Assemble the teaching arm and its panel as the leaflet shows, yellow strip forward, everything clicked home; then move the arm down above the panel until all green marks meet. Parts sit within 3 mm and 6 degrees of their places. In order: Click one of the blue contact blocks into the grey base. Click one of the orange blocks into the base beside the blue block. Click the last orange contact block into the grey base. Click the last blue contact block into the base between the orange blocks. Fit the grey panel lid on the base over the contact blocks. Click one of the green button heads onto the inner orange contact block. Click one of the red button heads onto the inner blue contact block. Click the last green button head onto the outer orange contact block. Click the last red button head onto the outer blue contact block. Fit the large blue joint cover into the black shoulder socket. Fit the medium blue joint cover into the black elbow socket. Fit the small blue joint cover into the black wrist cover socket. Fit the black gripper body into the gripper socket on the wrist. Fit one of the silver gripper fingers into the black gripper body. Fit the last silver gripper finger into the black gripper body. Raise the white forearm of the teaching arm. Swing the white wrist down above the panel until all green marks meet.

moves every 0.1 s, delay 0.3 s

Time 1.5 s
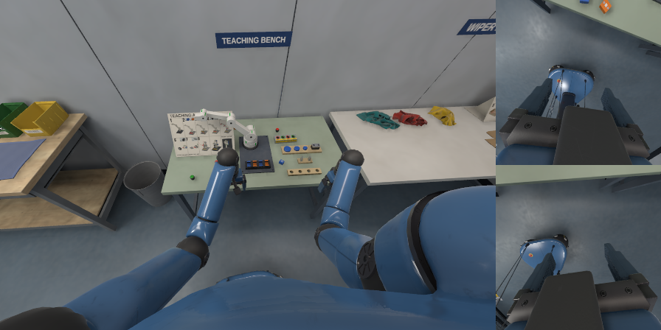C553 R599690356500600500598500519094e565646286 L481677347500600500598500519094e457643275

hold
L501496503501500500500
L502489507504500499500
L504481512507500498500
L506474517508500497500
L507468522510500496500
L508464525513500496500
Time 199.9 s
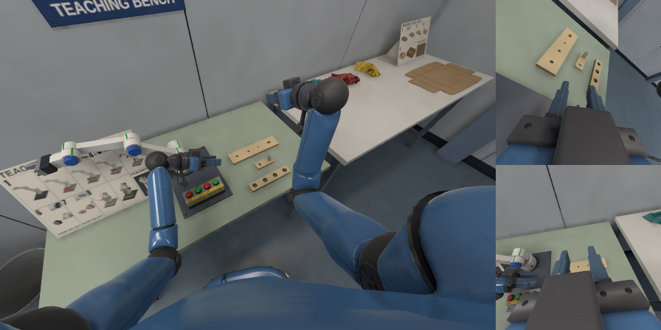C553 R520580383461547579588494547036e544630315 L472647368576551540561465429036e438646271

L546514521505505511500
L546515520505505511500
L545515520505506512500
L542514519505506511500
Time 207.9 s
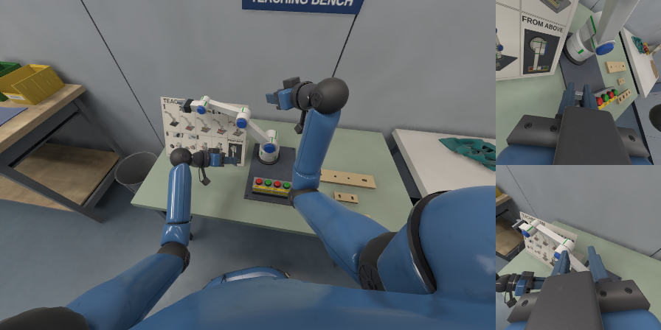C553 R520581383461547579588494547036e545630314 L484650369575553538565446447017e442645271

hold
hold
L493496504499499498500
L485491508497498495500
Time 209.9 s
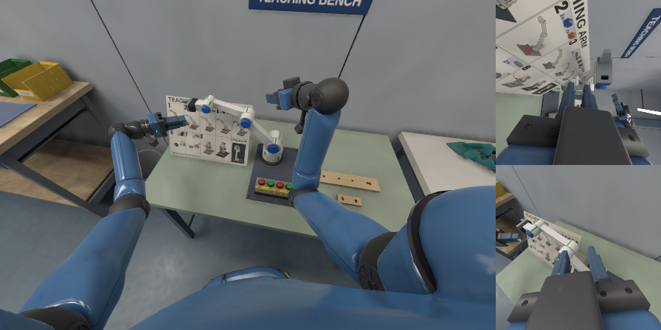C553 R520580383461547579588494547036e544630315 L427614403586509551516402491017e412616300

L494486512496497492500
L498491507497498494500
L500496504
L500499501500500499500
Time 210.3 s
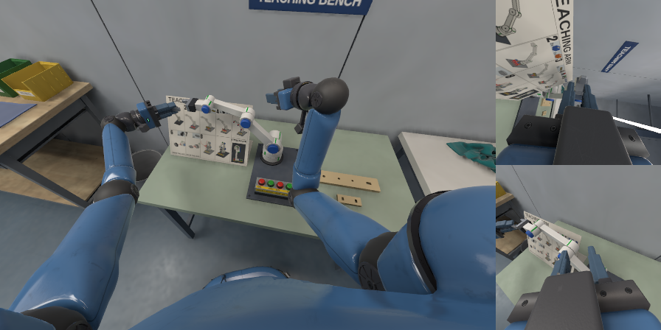C553 R520580383461547579588494547036e544630315 L423607409583501555501400500017e408607304

hold
hold
hold
hold
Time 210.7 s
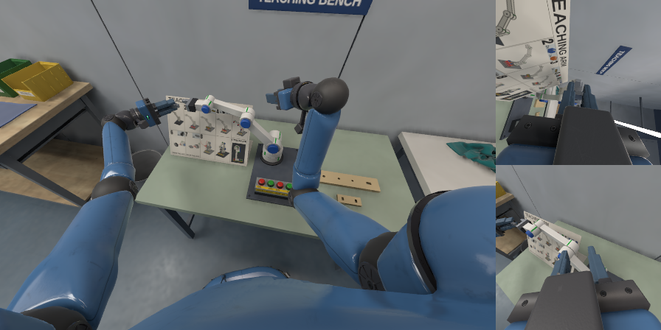C553 R520580383461547579588494547036e544630315 L422606410583499556499400500017e408606305

L500500499
L500500498
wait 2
L500499500
hold
L504499499
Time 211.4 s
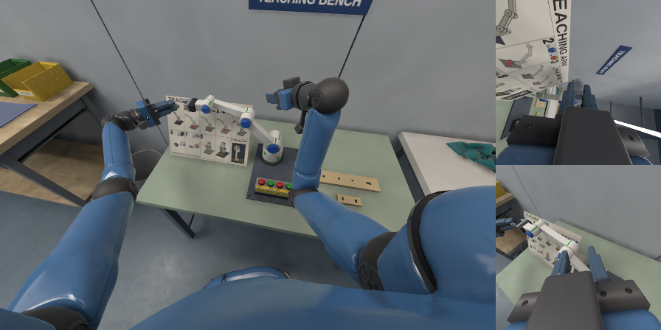C553 R520580383461547579588494547036e544630315 L422607410583500556499400500017e408607305

L511499498
L515499498
L516499498
L515498498
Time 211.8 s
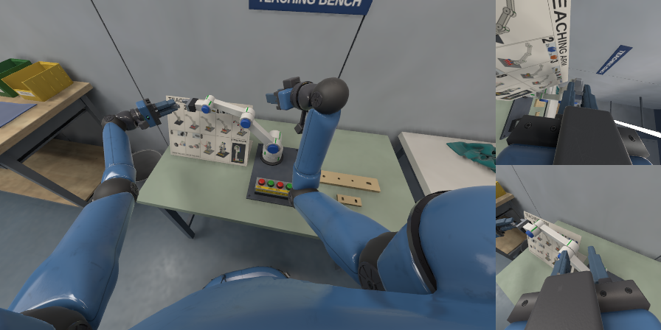C553 R520580383461547579588494547036e544630315 L425606409583500556499400500017e410609304

L513499497
L510499497
L509500498
L508499498
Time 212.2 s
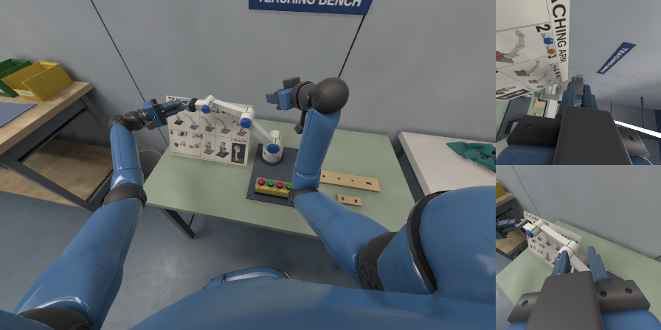C553 R520580383461547579588494547036e544630315 L431606408583500556500400500017e414614302

L504499498
hold
hold
L505499500
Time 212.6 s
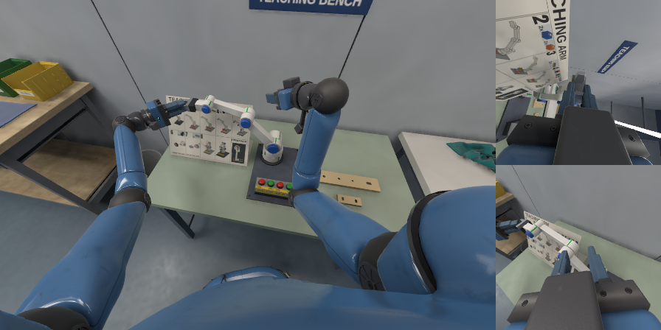C553 R520581383461547579588494547036e545630315 L434606408583500556499400500017e415616301

L508499501
L511499501
L513499501
L513499501
L511499501
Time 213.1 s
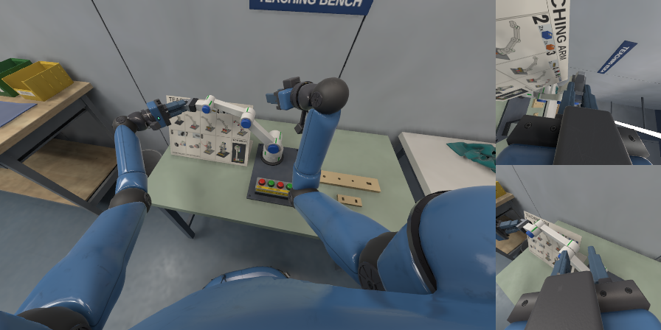C553 R520580383461547579588494547036e545630315 L434606408583499556499400500017e416616301

L507499500
L502499500
L500499499
L498499499
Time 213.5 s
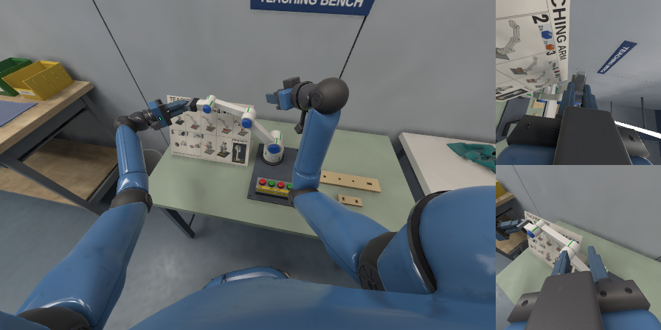C553 R520580383461547579588494547036e545630315 L435606408583499556499400500017e416616301

hold
L499499499
hold
hold
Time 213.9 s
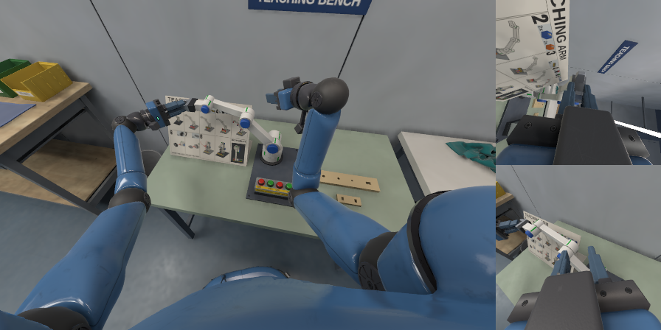C553 R520581383461547579588494547036e544630315 L433606408583500556500400500017e415615301

L498499499500501500510
L498499499500501500508
hold
hold
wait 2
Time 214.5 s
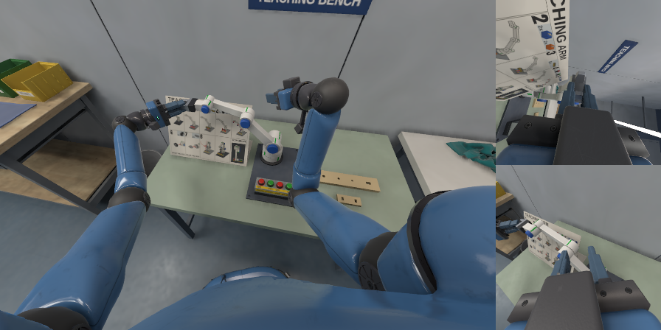C553 R520581383461547579588494547036e544630315 L433606408583500556500400500017e414615302

R500500500 L499500499
R495502504499497499500 L494500495
R488505508498493498506 L487500490
R480508513497489497500 L482500487
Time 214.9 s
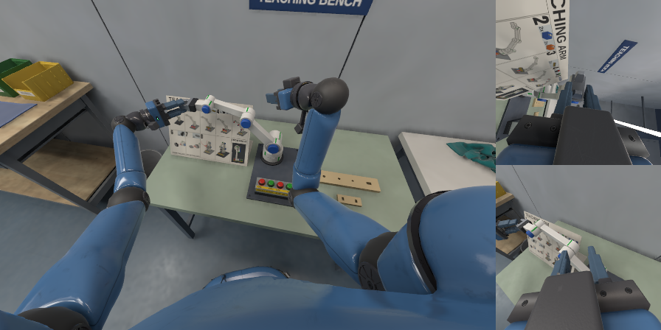C553 R519580383461547579588494547036e544630315 L433606408583500555500400500025e414615302

R475511516496487497500 L483500484
R472513519496485496500 L491500478
R470514520496483496500 L500499472
R470514519496483496500 L505499468
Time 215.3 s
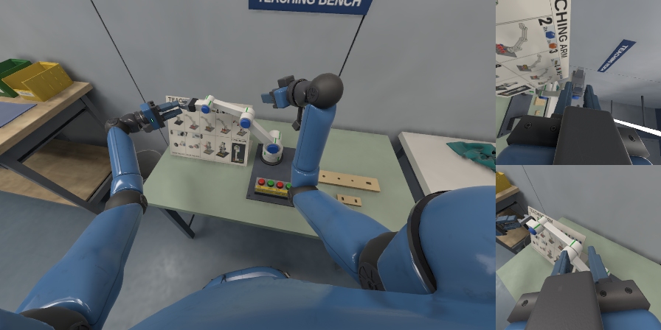C553 R513584388453552572581493558036e543627317 L427606403583500556500400500025e411618298

R471513519496483496500 L507499466
R471513519495483496500 L507500471
R471514518495483496500 L505500480
R471515518496483496500 L502500490
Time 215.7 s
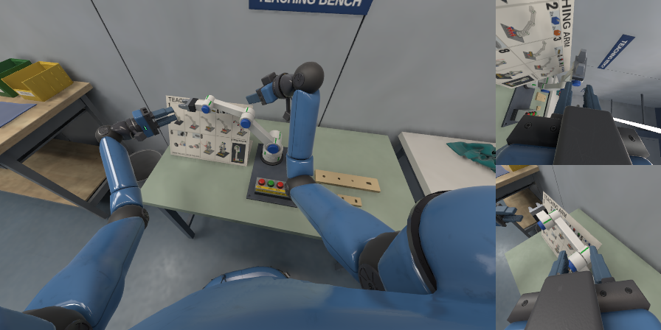C553 R498591398439560551560493579042e540621323 L427606388583500556500400500025e414629288

R472514517496483496500
R475513514496484497500
R479512511497486497500
R484509507498490497500
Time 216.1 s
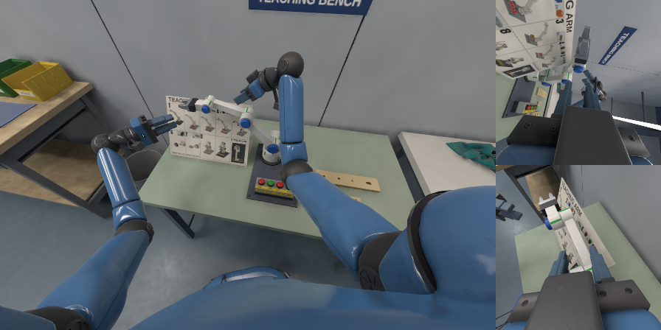C553 R486597405433567532540496592042e535610330 L428606383583500556500400500025e415633284

R490506504498493498500
R496503502
R499500500500499500500
hold
